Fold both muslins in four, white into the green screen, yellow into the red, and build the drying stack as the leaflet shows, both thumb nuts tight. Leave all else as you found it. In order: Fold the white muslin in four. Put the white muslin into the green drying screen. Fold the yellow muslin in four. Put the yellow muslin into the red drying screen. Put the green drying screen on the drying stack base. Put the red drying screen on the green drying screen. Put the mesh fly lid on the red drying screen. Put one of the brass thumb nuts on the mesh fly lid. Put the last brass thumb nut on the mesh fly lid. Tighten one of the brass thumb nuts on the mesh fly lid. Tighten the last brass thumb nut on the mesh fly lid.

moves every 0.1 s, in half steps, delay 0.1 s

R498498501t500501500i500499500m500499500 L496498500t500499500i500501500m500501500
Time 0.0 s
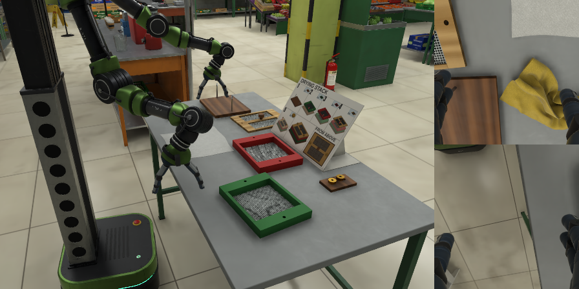C527 R464653476500600500597500522126t500425646i512574647m488574647e409584526 L491645669500600500403500478126t500575645i512426647m488426647e429556661

R500500504498504495500t500509500i500491500m500491500 L492502486500498500500t500491500i500509500m500509500
R501504508497508488500t500512500i500488500m500488500 L487510462501496502500t500488500i500512500m500512500
R505508515493516479500t500511500i500489500m500489500 L478520431501492502500t500489500i500511500m500511500
R507508521491526471500t500510499i500490499m500490499 L471530401501488502500t500489500i500511500m500511500
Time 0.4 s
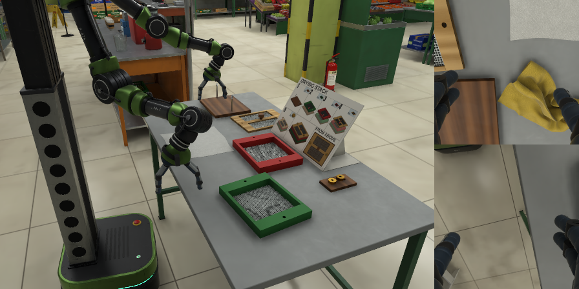C527 R464654477503600499598497520112t500435646i512563647m488563647e408585526 L490646665499600500403499476112t500565646i512436647m488436647e428557660

R509506529492534468500t500511500i500489500m500489500 L461536384501486502500t500489500i500511500m500511500
R509504535495540469500t500511500i500489500m500489500 L455538374501484502500t500489500i500511500m500511500
R508502542499542472500t500512500i500488500m500488500 L446538373501484502500t500489500i500511500m500511500
R510502546500546476500t500511500i500489500m500489500 L440538376500484500500t500489500i500511500m500511500
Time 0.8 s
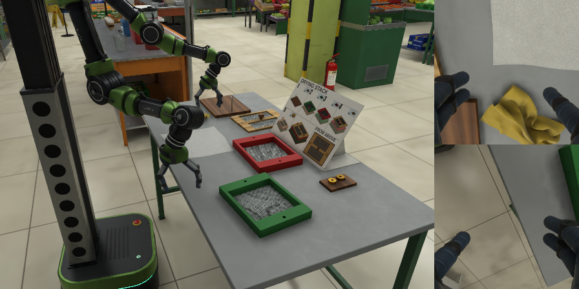C527 R467655481518598493598482503087t500447646i512551647m488551647e401587530 L485651648498600501405499469087t500553646i512449647m488449647e423563652

R509502551504548479500t500511500i500489500m500489500 L435538378501486497500t500489500i500511500m500511500
R509502551505548482500t500501500i500499500m500499500 L429536380500486496500t500489500i500511500m500511500
R510504552509550485500t500508499i500494499m500494499 L425534380499488494500t500493499i500506499m500506499
R510504552510550487500t500504500i500496500m500496500 L421534382499488494500t500497500i500503500m500503500
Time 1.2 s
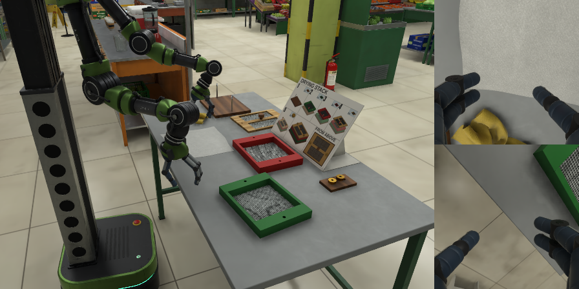C527 R469656489527595487592471474067t500457646i512542647m488542647e396589535 L474658626499600502408500461059t500539646i512462647m488462647e409574643

R510504552511550491500t500505500i500495500m500495500 L428532392497488493500t500493499i500506499m500506499
R510504552513550494500t500507499i500494500m500494500 L435528408498490495500t500485497i500512498m500512498
R510504552514550496500t500516497i500487498m500487498 L453520433498492495500t500501500i500501500m500501500
R510504552515550500500t500505499i500496499m500496499 L470512463t500505501i500497501m500497501
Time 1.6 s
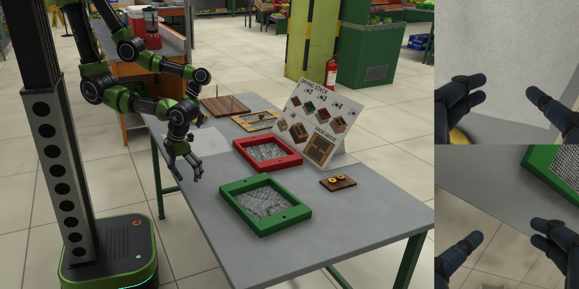C527 R471657496528595486582469452054t500465645i512535647m488535647e394589536 L465662611502600502410503456042t500529644i512470645m488470645e401579639

R509504551516550502500t500495501i500503500m500503500 Li500494501m500494501
R509502551518550505500
R509502549518548507500
R509500549520548511500
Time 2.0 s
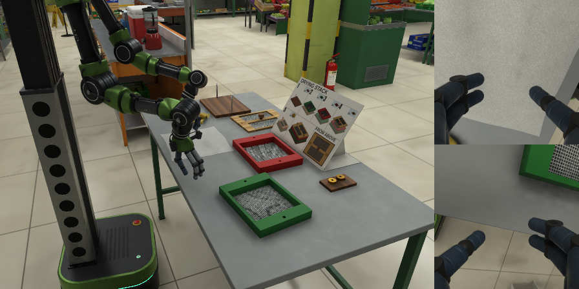C527 R473658505521597487563476426055t500464645i512535646m488535646e395589536 L462664608503600502411504455055t500537646i512464646m488464646e397580638

R508500547520548511500 L498498501
R506502548519548513500
R507502550516548512500
R509502549514548511500
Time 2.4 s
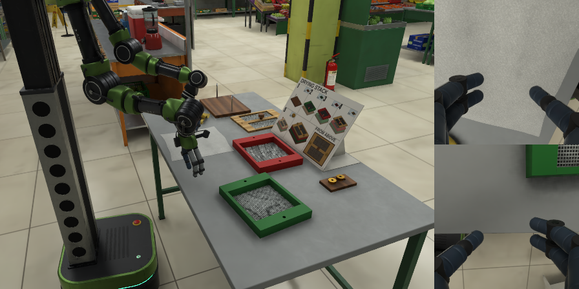C527 R474658511513599492546487412056t500463646i512536646m488536646e396589536 L462663608503600502411504455055t500537646i512464646m488464646e397580638

R509504551510550509500
R509504551510550507500
R509504551507550506500
R509504551507552506500
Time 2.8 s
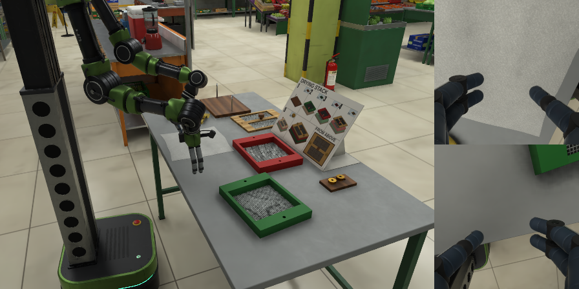C527 R476659520505600495518494402056t500463646i512536646m488536646e396589537 L462663608503600502411504455055t500537646i512464646m488464646e397580638

R510504552506552504500
R510506552503552503500
R510506552503552501500
R512504552503552501500
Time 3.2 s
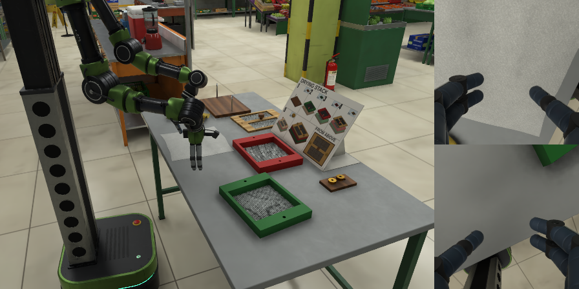C527 R478660528502600496489496401056t500463646i512536646m488536646e394589539 L462663608503600502411504455055t500537646i512464646m488464646e397580638

R512504552502552499500
R512504552502552499500
R512504552500552500500
R512504552500554500500
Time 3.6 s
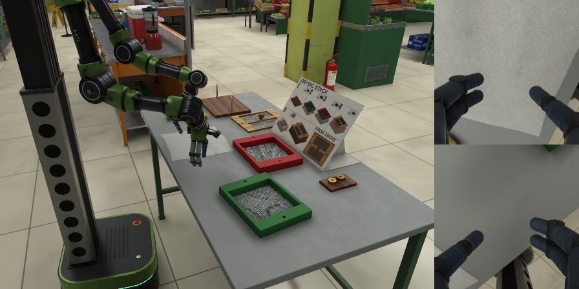C527 R480661535500600496465496406056t500463646i512536646m488536646e391590540 L462663608503600502411504455055t500537646i512464646m488464646e397580638

R510504552500554500500
R509504551500552500500
R509504551502552499500
R511504550502552499500
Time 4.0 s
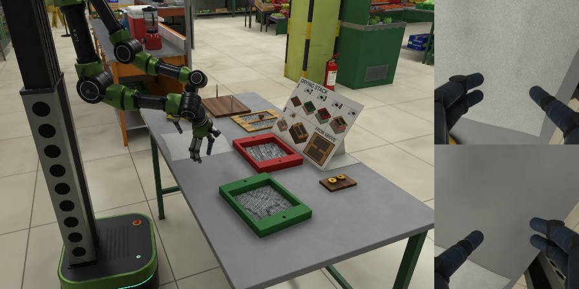C527 R482662542498600496440496420056t500463646i512536646m488536646e388590542 L462663608503600502411504455055t500537646i512464646m488464646e397580638

R512504552502552499500
R512504552502552499500
R510504548502548499500
R510504542502542499500
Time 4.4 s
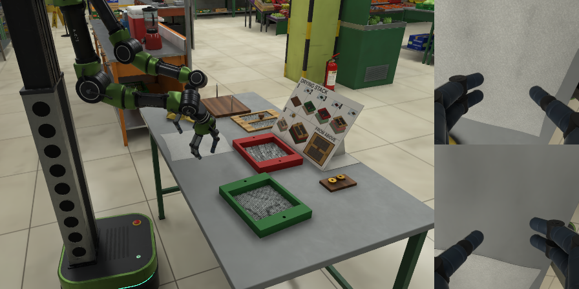C527 R484663550497600497420496440056t500463646i512536646m488536646e387590543 L462663608503600502411504455055t500537646i512464646m488464646e397580638

R507502530501532497500
R504500518
hold
hold
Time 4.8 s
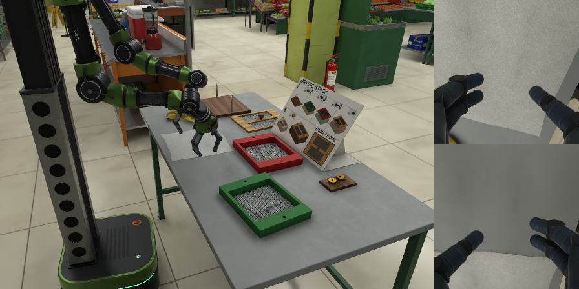C527 R485664555497600498411497455056t500463646i512536646m488536646e386590543 L462663608503600502411504455055t500537646i512464646m488464646e397580638

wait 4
R496498502 L496498502
hold
R496496502
hold
hold
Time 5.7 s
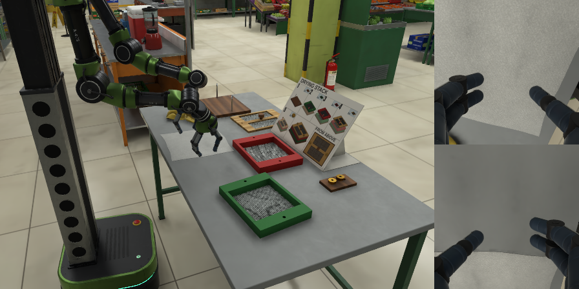C527 R485663555498600498411497455056t500463646i512536646m488536646e386590543 L462663608503600502411504455055t500537646i512464646m488464646e397580639

hold
B500501499
B502509496
B505522491
R496498506 B508537485
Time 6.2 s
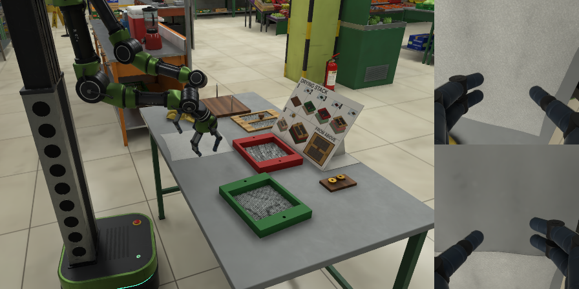C527 R485663555497600499411497455056t500463646i512536646m488536646e386590544 L462663608503600502411504455055t500537646i512464646m488464646e397580640

R497496512498500501500 L497498512 B510548480
R497496512 B512556477
B513558477
B513555477
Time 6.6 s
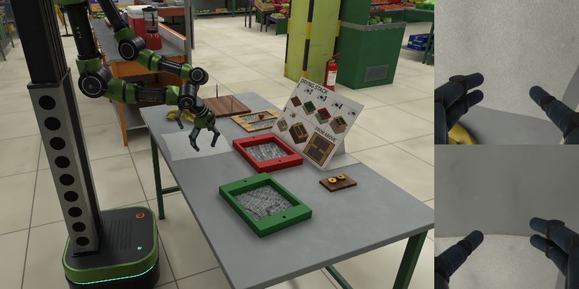C527 R482663568497600499408497460056t500463646i512536646m488536646e383590562 L463663622503600501408504460055t500537646i512464646m488464646e399580657

B511548480
B508537484
B505523490
B502509496
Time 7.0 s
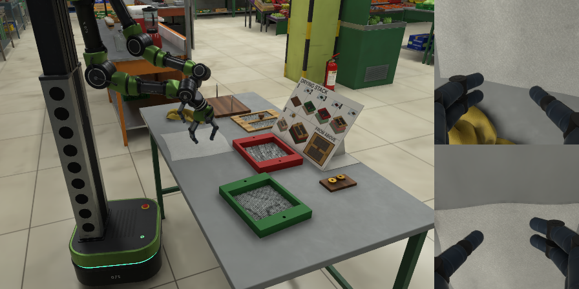C527 R481663582497600498406496466056t500463646i512536646m488536646e381590581 L465663638503600501406503466055t500537646i512464646m488464646e403580675

hold
hold
hold
hold
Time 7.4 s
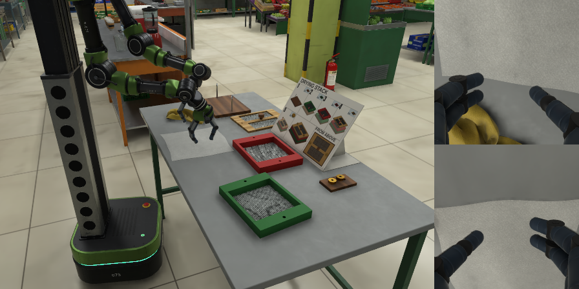C527 R480663582497600499406497467056t500463646i512536646m488536646e381590583 L465663638504600501406504466055t500537646i512464646m488464646e404580677

hold
hold
hold
hold
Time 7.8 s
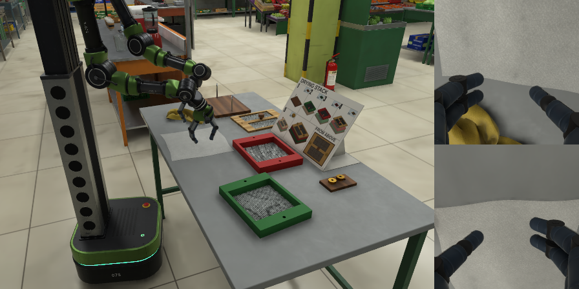C527 R481663583497600499406496467056t500463646i512536646m488536646e381590583 L465663639503600501406504466055t500537646i512464646m488464646e404580677

R497504497 L497504499
R490538498500504500500 L496538502500504500500
R484572498500508500500 L495572504500508500500
R482588499 L495588504
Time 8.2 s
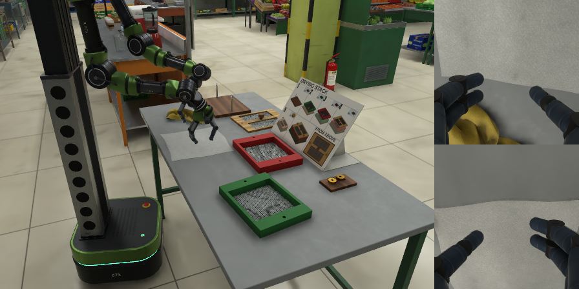C527 R480665582497600499406497467056t500463646i512536646m488536646e381590583 L465665638504600501406504467055t500537646i512464646m488464646e404580677

R487578499 L495578502
R493552499 L496552502
hold
hold
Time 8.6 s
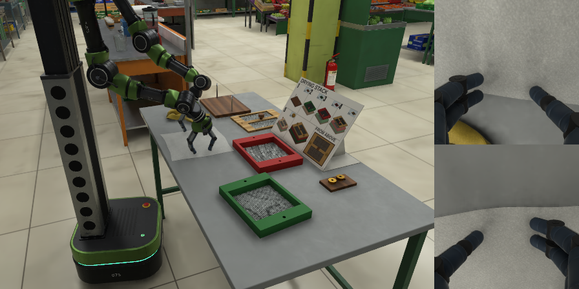C527 R479678582496600499405496470056t500463646i512536646m488536646e383590583 L465678639503600501405503470055t500537646i512464646m488464646e413575673

hold
hold
Lt500501500
hold
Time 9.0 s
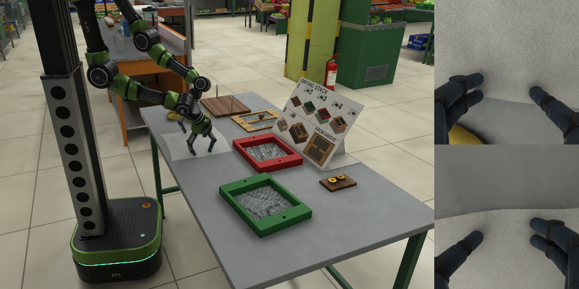C527 R478678582497600499405497470056t500463645i512536646m488536646e383590583 L464678638503600501405503470055t500536645i512464646m488464646e413574673

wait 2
R496502502 L496502502
R496504502
Lt500502500
hold
R498504501 L498504501
Rt500501500i500499500m500499500 Lt500499500i500501500m500501500
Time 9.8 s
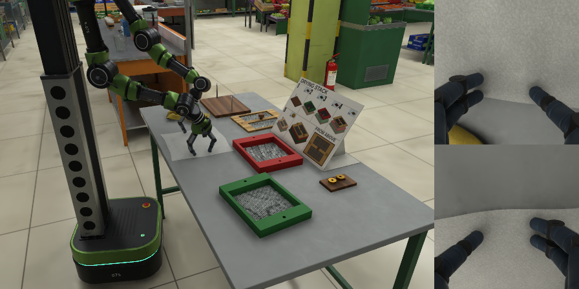C527 R478678582497600499405497470056t500463645i512536646m488536646e383590583 L464678638503600501405503470055t500536645i512464646m488464646e413574672

R496504502t500505500i500497500m500497500 Lt500496500i500503500m500503500
Rt500503500 L498502501t500492499i500506499m500506499
Ri500498500m500498500 Lt500489499i500508499m500508499
R496504502t500506499i500495500m500495500 Lt500489499i500507499m500507499
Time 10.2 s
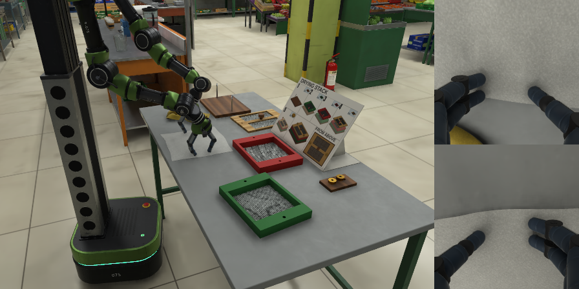C527 R478678582498600499405497470052t500465645i512534646m488534646e383590583 L464679638503600501405503470048t500533645i512468646m488468646e414574672

Rt500501500i500499500m500499500 Lt500492499i500507499m500507499
Rt500505500i500497500m500497500 L498502501i500504500m500505500
Rt500501501i500499500m500499500 L496502502t500498500m500503500
R496504502t500504500i500496500m500497500 Lt500500501m500501501
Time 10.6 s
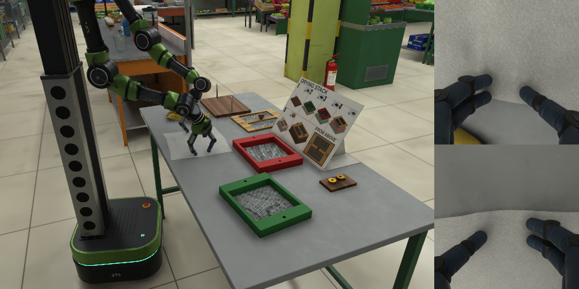C527 R479678582498600499405497470046t500468645i512531646m488531646e383590583 L464679638503600501405503470032t500524643i512475645m488475645e414574672

Rt500505499i500495499m500495499 L498504501i500500501m500500501
Rt500499500i500501500m500501500 Lt500501502
R498500501500500500500t500497501 L498498501
R500498500t500495502 Lt500501501
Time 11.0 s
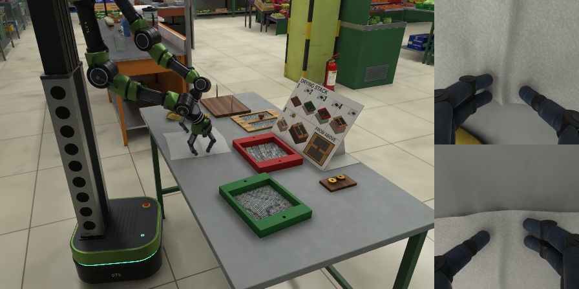C527 R478679582497600499405497470041t500471644i512529646m488529646e383590583 L464679638503600501405503470031t500524644i512475646m488475646e414574672

Rt500495502 L498500501i500501500m500501500
hold
Rt500497501
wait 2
R498502501 L498502501
R497504503499500503500t500499500 L499502503
Rt500502499 Lm500499500
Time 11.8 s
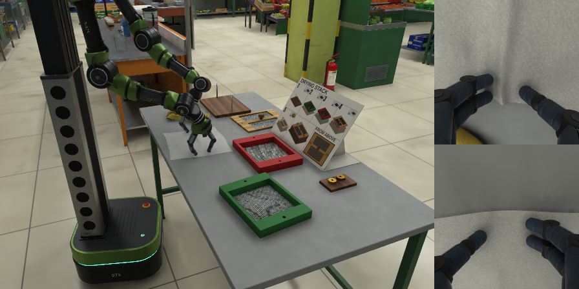C527 R479678582498600499405498470047t500467646i512531646m488531646e383590583 L465678638503600501405503470031t500524645i512476646m488476646e414574672

R498504505499498503500t500506499i500497500m500497500 L499504503t500502501i500499500
Rt500505500 Lt500503501i500498500m500498500
Rt500502500i500498500m500498500 Lt500503501m500498500
Rt500506499i500495499m500495499 Lt500504501
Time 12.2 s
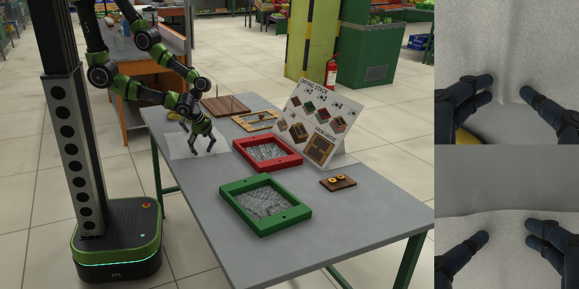C527 R479678583497600499405497469042t500471645i512529646m488529646e383590583 L465678638503600501405503470032t500525645i512475646m488475646e414574672

Rt500501500i500499500m500499500 L496502502t500504501
R496504502t500505500i500497500m500497500 Lt500505501
Rt500500501i500500501m500500501 L496504502t500503501
Rt500504500i500497500m500497500 Lt500501500
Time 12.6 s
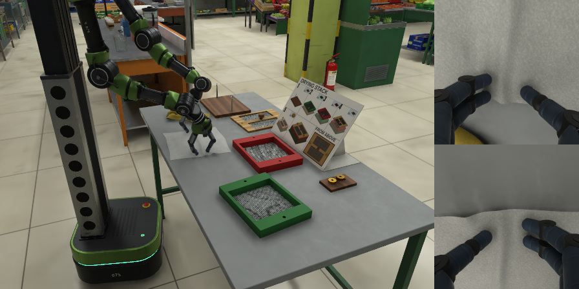C527 R479678583497600499405497469035t500475645i512526646m488526646e383590583 L465678638503600501405503470034t500526645i512474646m488474646e414574672

Rt500502501i500496501m500496501 L496504500t500496499i500503499m500503499
Rt500501500i500498500m500498500 Lt500493499i500506499m500506499
R496504502t500505499i500496499m500496499 Lt500492498i500507498m500507498
Rt500510498i500493498m500493498 Lt500493499i500506499m500506499
